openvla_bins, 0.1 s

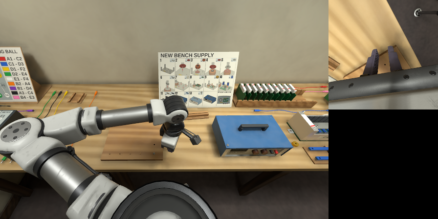R 31 149 581, 0 67 75, -36 70 -62, 22. Base. Head 0 48. Camera 617, 0 -67 -74

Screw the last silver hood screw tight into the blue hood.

117 130 131 128 118 118 52 128 128 128 128 128
